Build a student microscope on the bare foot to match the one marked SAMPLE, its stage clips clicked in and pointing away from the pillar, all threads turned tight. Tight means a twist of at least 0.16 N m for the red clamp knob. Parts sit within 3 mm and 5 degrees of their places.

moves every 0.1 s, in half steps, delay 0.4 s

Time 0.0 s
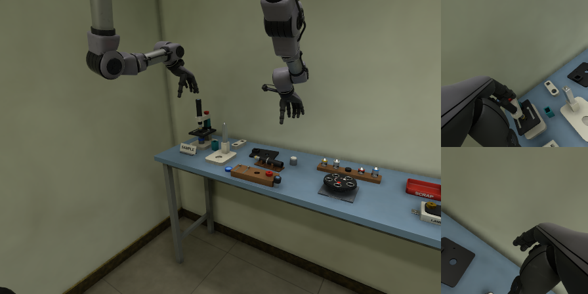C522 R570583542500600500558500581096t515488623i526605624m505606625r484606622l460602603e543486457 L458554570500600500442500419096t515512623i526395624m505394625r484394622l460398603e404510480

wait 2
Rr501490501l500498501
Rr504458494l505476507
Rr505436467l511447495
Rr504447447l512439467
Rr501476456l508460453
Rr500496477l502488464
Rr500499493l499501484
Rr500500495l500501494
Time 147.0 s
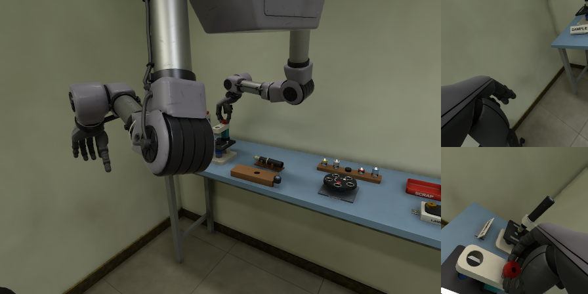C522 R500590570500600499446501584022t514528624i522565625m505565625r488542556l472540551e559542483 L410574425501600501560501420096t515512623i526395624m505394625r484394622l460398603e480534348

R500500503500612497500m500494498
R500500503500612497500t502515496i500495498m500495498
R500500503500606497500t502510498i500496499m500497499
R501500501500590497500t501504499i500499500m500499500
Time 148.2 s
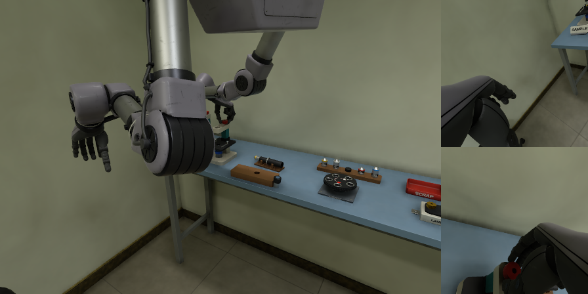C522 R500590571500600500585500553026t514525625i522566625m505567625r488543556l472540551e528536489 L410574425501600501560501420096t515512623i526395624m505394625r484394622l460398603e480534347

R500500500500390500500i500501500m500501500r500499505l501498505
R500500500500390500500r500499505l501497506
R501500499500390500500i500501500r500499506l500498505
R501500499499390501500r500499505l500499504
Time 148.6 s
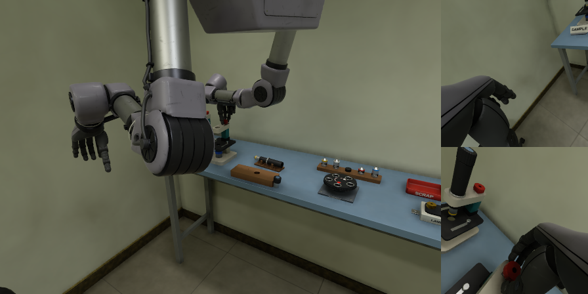C522 R500590570500600500521500598033t514522625i523570625m505570625r488543556l472540551e545542479 L410574425501600501560501420096t515512623i526395624m505394625r484394622l460398603e480534347

R500500500499388501500r500499504
R500498500499390501500
R500498500497390500500
R500498500496388501500r500500501
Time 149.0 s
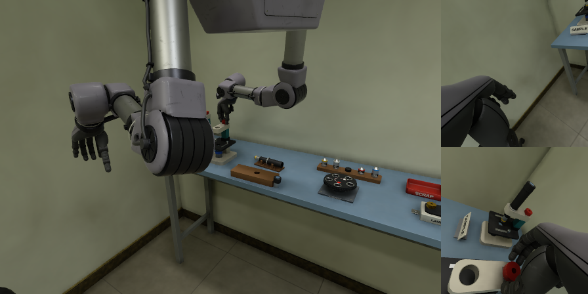C522 R500590570501600501451500587034t515522625i523570625m505571625r488541561l473537557e559542483 L410574425501600501560501420096t515512623i526395624m505394625r484394622l460398603e480533347

R501498501496386501500
R501498501497390500500
R501498499497392500500t500503500i500499500m500498500
R499496499496408501500t500506500i500496500m500495500
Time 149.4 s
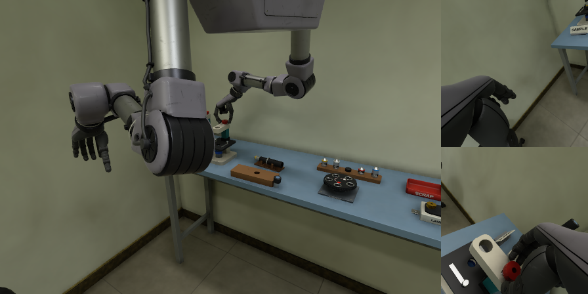C522 R500591570502600501403501523034t515522625i523571625m505571625r489540565l473537559e568536499 L410574425501600501560501420096t515512623i526395624m505394625r484394622l460398603e480533347

R500496500497432500500
R500498497497462497500t500505500i500496500m500495500
Rt500501500i500501500m500499500
Rt501509498i500498500m500497499r500500499l500500499
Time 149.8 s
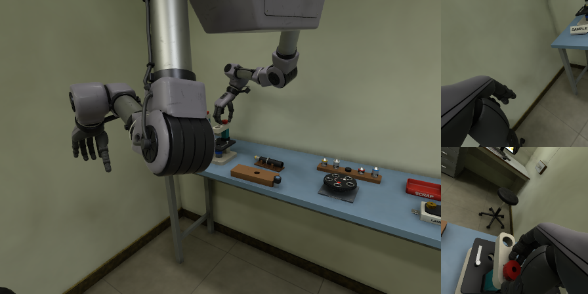C522 R501591570501600502418501443033t515522625i523571625m505571625r489540566l473537559e553528515 L410574425500600501560501420096t515512623i526395624m505394625r484394622l460398603e480534347

Rt502517495i500494498m500494497r500500497l500500498
R500500500499504501500t502522493i499491498m500491496l500500497
R499500499499526501500t502520494r500500497
R499500499500552500500t502520494i499492498m500491497r500500497l500500498
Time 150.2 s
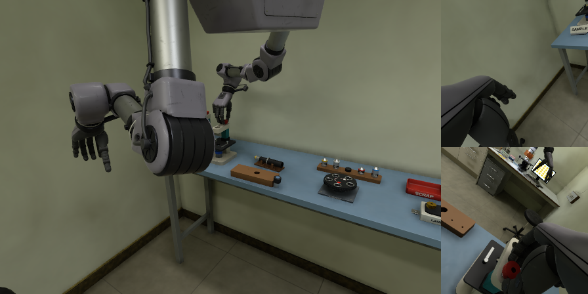C522 R500590570500600501440501420025t515526625i522567625m505565625r489540566l473537559e543523520 L410574426501600501560501420096t515512623i526395624m505394625r484394622l460398603e480534347

R497500497500580500500l500500498
R499500499501600501500r500500497l500500498
R499500499501608501500t502518494i499493498m500492497r500500497l500500498
R497500500501612501500t502517495i500494498l500501498
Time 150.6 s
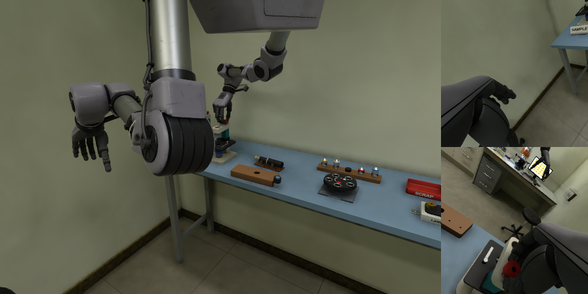C522 R501590570500600500434500425022t515528624i522566625m505565625r489540563l473537557e545524520 L410574426501600501560501420096t515512623i526395624m505394625r484394622l460398603e480534347

R497500500501612501500t503516496i500494499r500501497l500501498
R497500500501612501500t503515496i500495499m500493498
R496500501501610501500t503516496l500501498
R497500503503612500500t502515496r500501499
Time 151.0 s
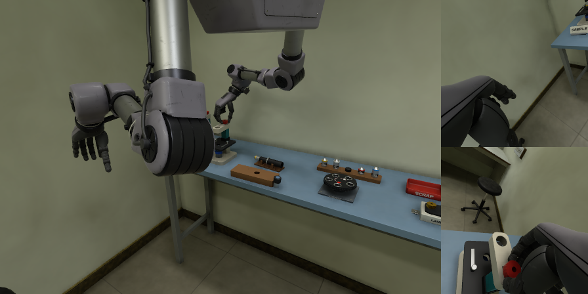C522 R501590570502600500400502494022t514528624i522565625m505565625r489540559l473537554e567534504 L410574425501600501560501420096t515512623i526395624m505394625r484394622l460398603e480534347

R497500503503612500500t502514497m500494498l500501499
R497500503503614497500t502513497i500496499r500502499l500501499
R499500501503612497500t502512497m500495498l500501500
R499500501503610497500i500497499
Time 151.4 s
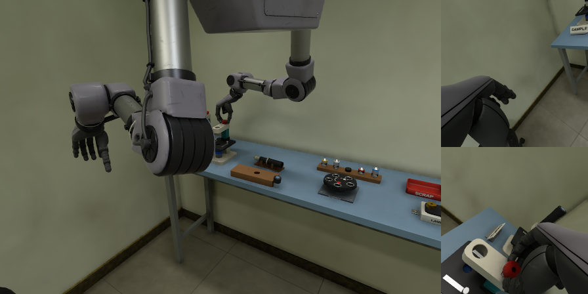C522 R500590570500600499429501570022t514528624i522566625m505565625r488541557l473539552e563541486 L410574425501600501560501420096t515512623i526395624m505394625r484394622l460398603e480534347

R500500503500612497500t502511497m500496498
R500500503500610497500
R500498503500610497500t502512497i500496499m500495498
R500498503500608497500t501510498m500496499
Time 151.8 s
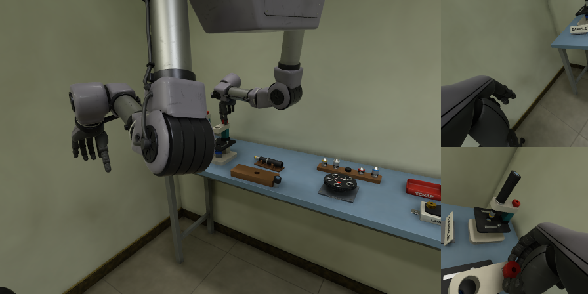C522 R500590570499600500494500600023t514527625i522566625m505565625r488543556l472540551e550542479 L410574425500600501560501420096t515512623i526395624m505394625r484394622l460398603e480534348

R501498501500590497500t500503500i500499500m500498500
R501498501500564497500t500499500i500501500m500501500
R501498501497512497500
R500498500497462497500t501499500i500501500
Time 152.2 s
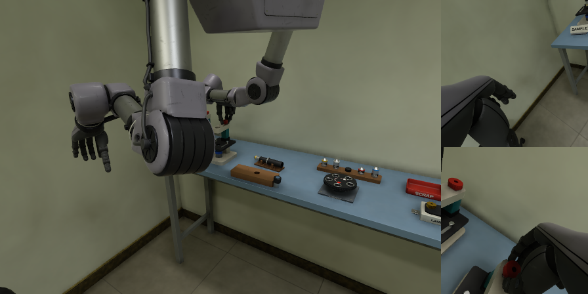C522 R500590570499600500577501564023t514528624i522566625m505565625r488543556l472540551e527536489 L410574425500600501560501420096t515512623i526395624m505394625r484394622l460398603e480534347

R499500499499422499500i500502500m500501500
R499502499500402500500t500497500i500504500m500503500
R500500500500392500500t500496500i500503500m500504500
R501500499500390500500t500497500i500501500
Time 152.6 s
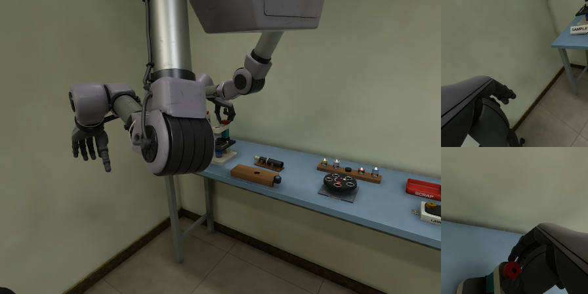C522 R500590571500600501593500536026t514526625i522566625m505566625r488543556l472540551e523532494 L410574426500600501560501420096t515512623i526395624m505394625r484394622l460398603e480534347

R501500499500390500500i500501500r500498504l500499504
R499500499500388500500r500497506
R500500500501388501500r500498507l500499505
R500500500500388503500t501501499r500499506l500499504
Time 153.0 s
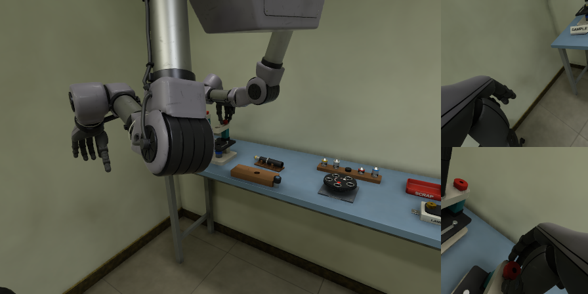C522 R500590570500600500550500587031t514523625i523570625m505569625r488543556l472540551e536540483 L410574425501600501560501420096t515512623i526395624m505394625r484394622l460398603e480534347

R501500499499390501500r500499505l500499504
R500498500499390501500
R500498500499388501500
R501498501499388501500
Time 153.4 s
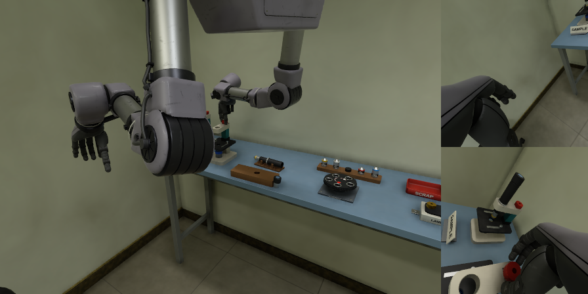C522 R500590570501600500459500591034t514522625i523571625m505571625r489541562l473539556e559542483 L410574425501600501560501420096t515512623i526395624m505394625r484394622l460398603e480533347

R500498500497390500500
R500498500496388501500
R501498501496388501500
R501496501497392500500m500499500
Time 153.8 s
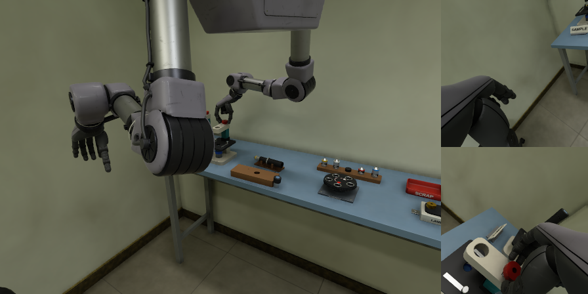C522 R500590570501600501405501532033t515523624i523571625m505571625r489540566l473538559e568536499 L410574425501600501560501420096t515512623i526395624m505394625r484394622l460398603e480533347

R499496499497410500500t500503500i500497500m500495500
R499498499497432500500
R501498499496462498500i500497500m500495500
R501498499497486497500t500503500i500497500
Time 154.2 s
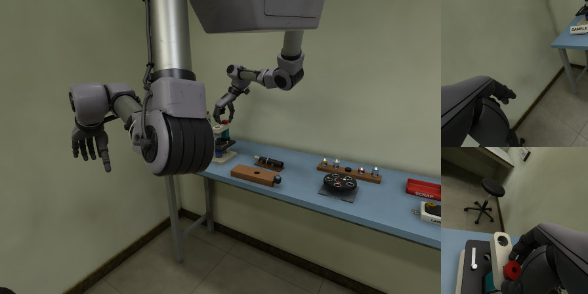C522 R501591570501600501408501460033t515523624i523571625m505571625r489540566l473538559e559530512 L410574425501600501560501420096t515512623i526395624m505394625r484394622l460398603e480534347

Rt500498500i500497500
Rt500503500i500500501
R500500500500500500500t501508498i500498499m500496498r500500498l500500498
Rt501509498r500500497
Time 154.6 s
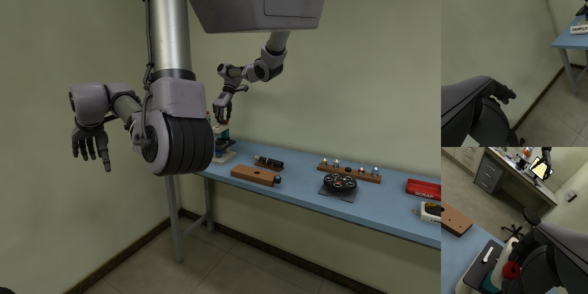C522 R500590570500600500440500420027t515525624i522568625m505566625r489540566l473538559e543523521 L410574426500600501560501420096t515512623i526395624m505394625r484394622l460398603e480534347

R500500500500514500500t501509498i500496499m500494498l500500497
R499500499500536500500t501511498i500496499m500494498r500500497
R500500500500562500500t501513497i500495499m500493498r500500497l500500498
R500502500500586500500t501515497i500494499m500492498l500500498
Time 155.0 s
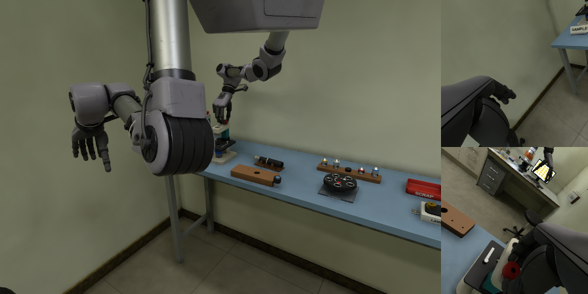C522 R501590570500600500440500420024t515526624i522566625m505565625r489540565l473538558e543523521 L410574425501600501560501420096t515512623i526395624m505394625r484394622l460398603e480534347

R499502499501600501500t501517495i499493498m500491497r500500497l500500498
R499502499501604501500t502519495i499492498m500490496l500501498
R497502500501604501500t502520494m500490496r500501497l500501498
R497504500501604501500l500501498
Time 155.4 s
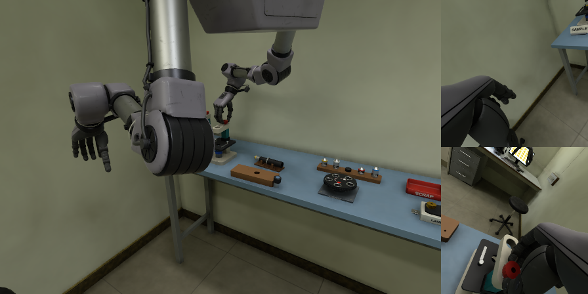C522 R500590570501600500417501445023t515527624i522565625m505564625r489540561l473538555e551527517 L410574425501600501560501420096t515512623i526395624m505394625r484394622l460398603e480534347

R497504500501606501500r500501498l500501498
R499504501503606500500
R499504501503604500500
R499504501503602500500r500502499l500501499
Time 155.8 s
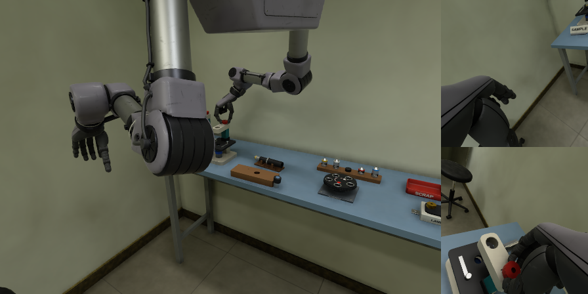C522 R500590570501600499402501518022t515527624i522565625m505564625r489540558l473539553e567534503 L410574425501600501560501420096t515512623i526395624m505394625r484394622l460398603e480534347

R499504501501598499500
R499504501501592499500
R499504501501580499500
R499504501503562497500
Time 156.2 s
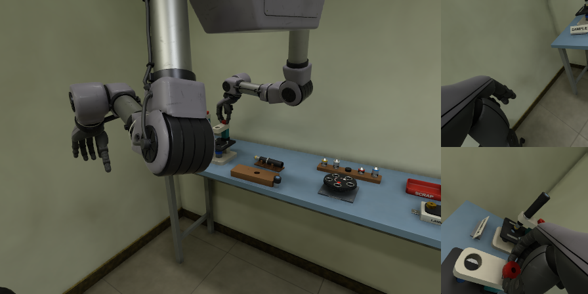C522 R500590570500600499452500588022t515527624i522565625m505563625r488541556l472540551e559542483 L410574425501600501560501420096t515512623i526395624m505394625r484394622l460398603e480534347

R499504501500554497500
R499504501500554497500
R499504501500552497500
R500504500499552499500
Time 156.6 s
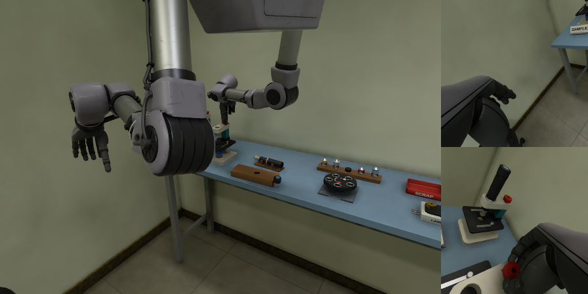C522 R500590570499600500509500600022t514527624i522564625m505563625r488543556l472540551e546542479 L410574425501600501560501420096t515512623i526395624m505394625r484394622l460398603e480534347

R500502500500552500500
R500502500500552497500
R500504500499552499500t505520494
R501504501499552499500
